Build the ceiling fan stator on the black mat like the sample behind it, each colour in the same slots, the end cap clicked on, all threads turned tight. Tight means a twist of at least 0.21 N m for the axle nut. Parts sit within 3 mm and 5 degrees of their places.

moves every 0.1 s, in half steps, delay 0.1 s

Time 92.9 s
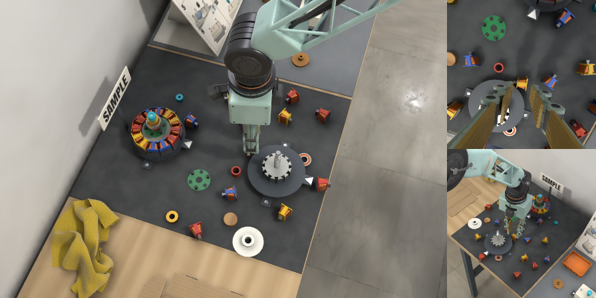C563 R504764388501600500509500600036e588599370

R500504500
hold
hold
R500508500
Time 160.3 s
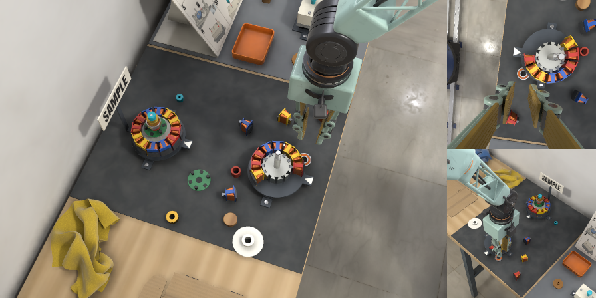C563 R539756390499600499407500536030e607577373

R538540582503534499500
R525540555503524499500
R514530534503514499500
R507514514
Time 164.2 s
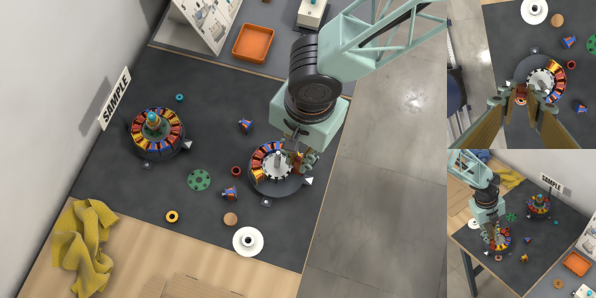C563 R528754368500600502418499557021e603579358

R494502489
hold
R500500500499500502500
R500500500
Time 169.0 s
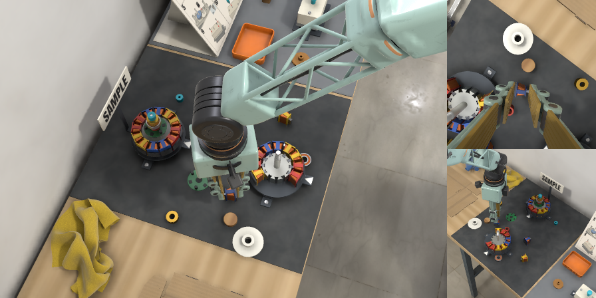C563 R491765357501600500401501486030e581606352

R500508500499502502507
R500516500
R500524500
R502524501
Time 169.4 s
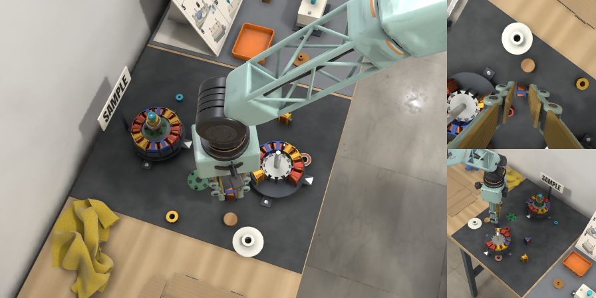C563 R491767357500600500401500487033e581606352

R502518501
R500510500
hold
R500502500
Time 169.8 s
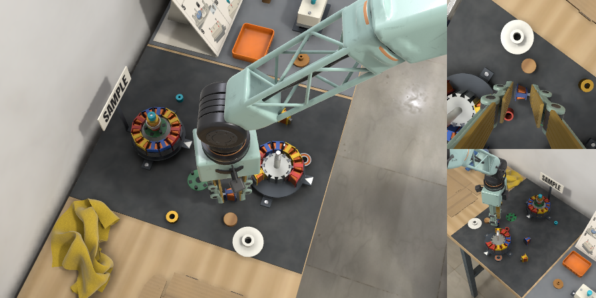C563 R491771357500600500401500487037e580608352

hold
hold
R500500500500500500476
hold
hold
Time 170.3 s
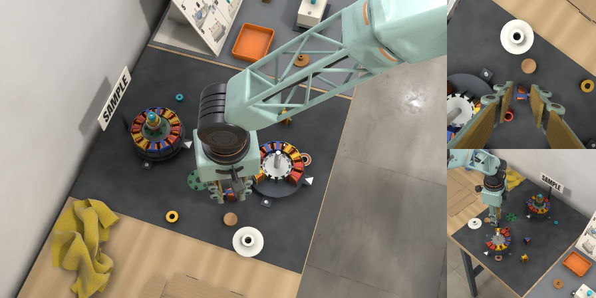C563 R491771357500600500401500487037e579608352

hold
hold
hold
hold
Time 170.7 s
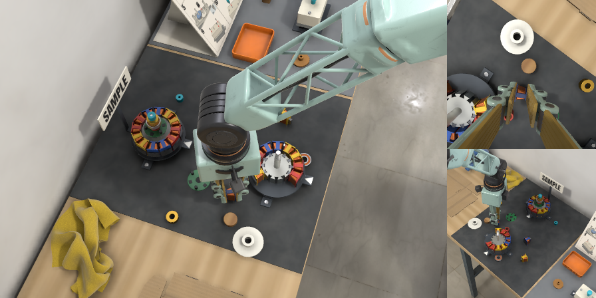C563 R491771357500600500401500487021e579608352

hold
R500488500
R500474500500502500500
R504450501500506500500
R512434503500514500500
R528434505500532500500
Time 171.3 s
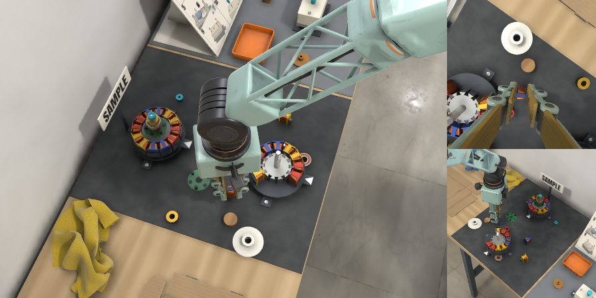C563 R491766357500600500401500489021e582605352

R543448504501550498500
R555472507499566497500
R565486509499576497500
R569496510499580497500
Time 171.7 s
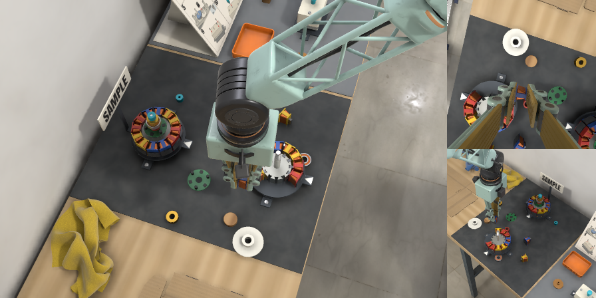C563 R500754358498600500403498524021e590593352

R569500510500580496500
R565500509500576496500
R559500509500568496500
R543500506500552496500
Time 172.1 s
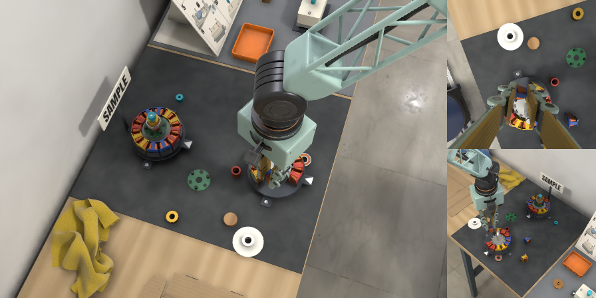C563 R514754361498600500434499575021e597584354

R526502504500532496500
R513504501500516496500
R504500500
hold
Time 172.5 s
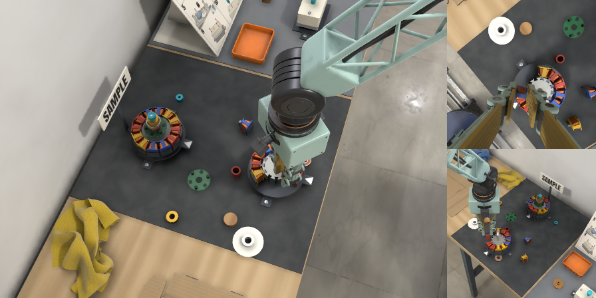C563 R521755362500600500457500590021e599582354

hold
R500504500
R500512500
R500518500
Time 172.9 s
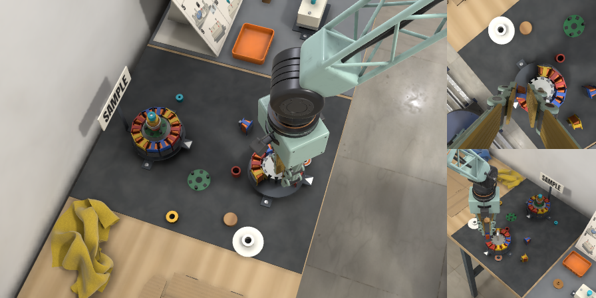C563 R521755362501600500457500590021e599582354

R500522500
R500524500501500503500
R500526500
R500524500
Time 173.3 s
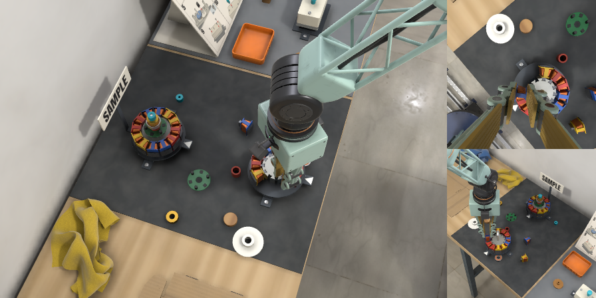C563 R521759362500600500457500590021e597585354

R500522500
R500518500
R500514500
R500508500
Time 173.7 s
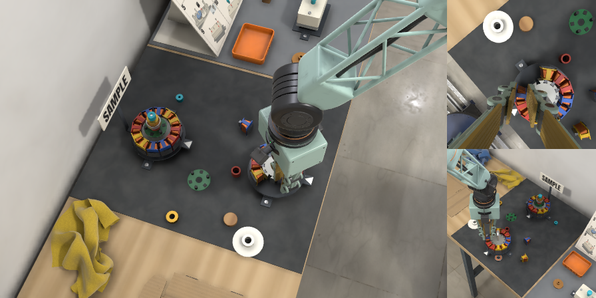C563 R521764362500600501457499590021e595587355

R500504500
hold
hold
R500502500500500500510
R500502500500500500508
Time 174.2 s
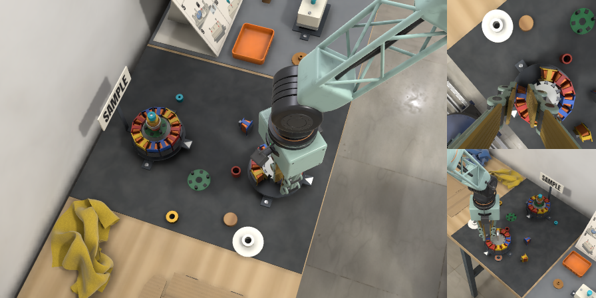C563 R521766362500600501457499590021e594588355

hold
hold
hold
hold
R500490500
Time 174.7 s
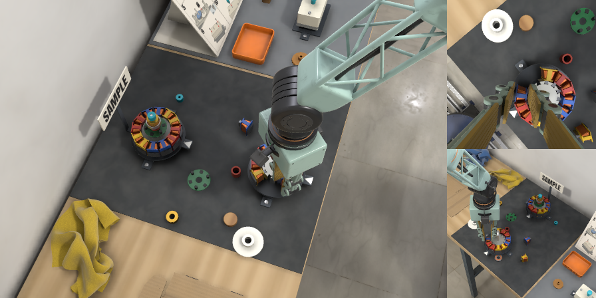C563 R521766362500600501457499590030e594588355

R500476500
R500456500
R500442500
R500434500
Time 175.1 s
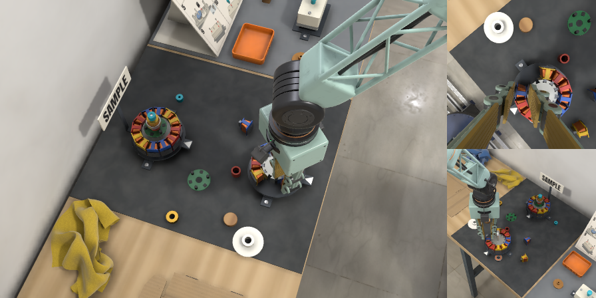C563 R521761362499600501457499590030e597585354

R500436500
R499452504499498497500
R494472509499496497500
R485490526499490497500
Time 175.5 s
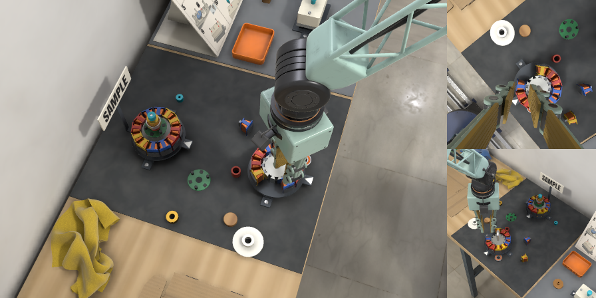C563 R521749362499600501457499590030e603578354

R475498546500484500500
R463502571500476500500
R454502589500468500500
R447510601500464500500
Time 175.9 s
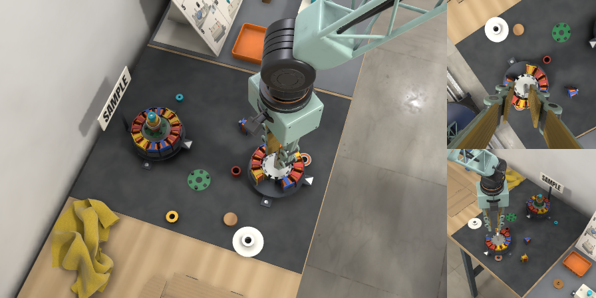C563 R516746371500600500446500584030e601581359

R447520601502464501500
R449540596501466503500
R455558585503470503500
R467568566503478503500
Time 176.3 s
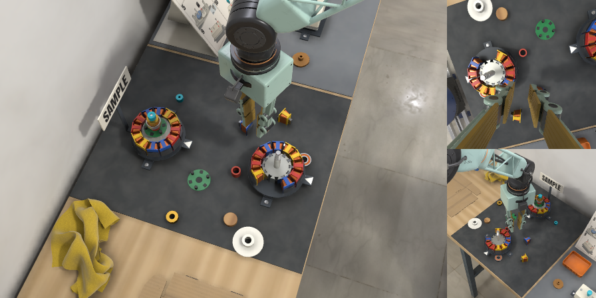C563 R505750392501600499426502567030e594592372

R477568542503486503500
R487552521504492506500
R495532507
hold
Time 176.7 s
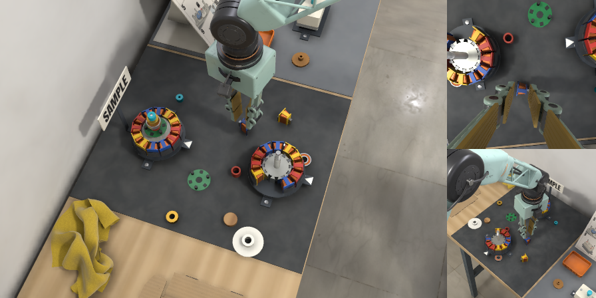C563 R499764403501600499418502557030e587605379

R501502498
hold
R500500500500500500500
hold
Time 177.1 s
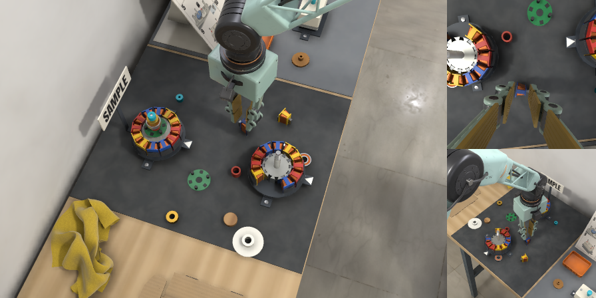C563 R499765403500600500418499557030e587604379

hold
R500510500500500500507
R500518500
R499524502500502500500
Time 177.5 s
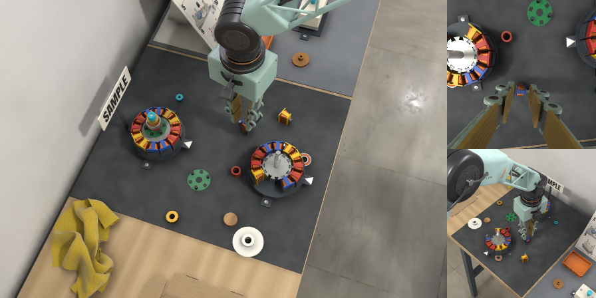C563 R499766403500600500418500557030e586605379

R500522500
R500518500
R500512500
hold
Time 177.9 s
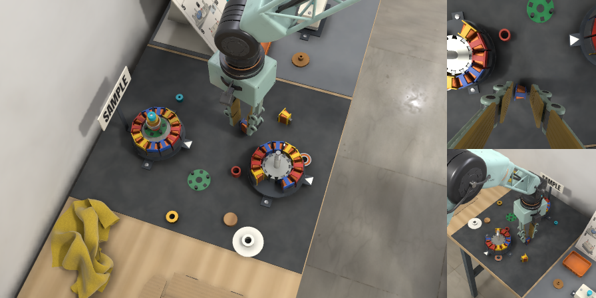C563 R499770403500600500418500557037e585608380

R500502500
hold
hold
R500500500500500500476
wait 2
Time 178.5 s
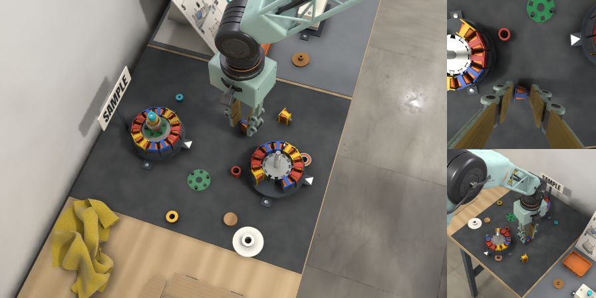C563 R499771403500600500418500557037e584608380

hold
hold
hold
hold
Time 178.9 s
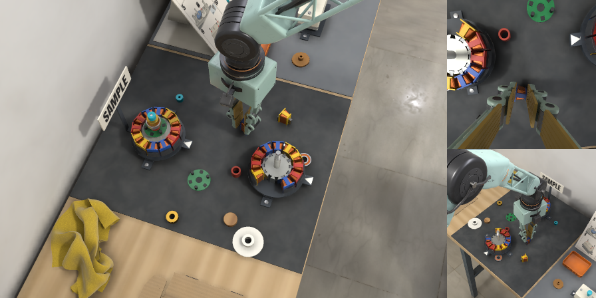C563 R499771403500600500418500557021e584608380

hold
R500488500
R500476500
R503452499
R501434496500502500500
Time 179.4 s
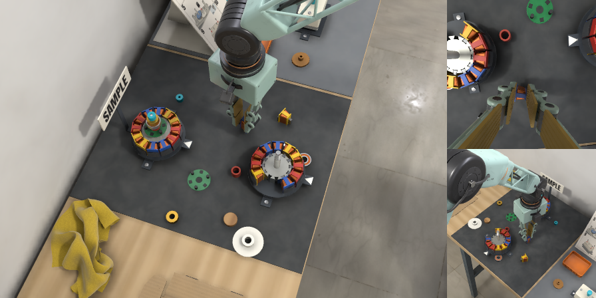C563 R499768403500600500418500557021e585606379

R507414483500512500500
R512408464501526498500
R523414438499544497500
R530426415499558497500
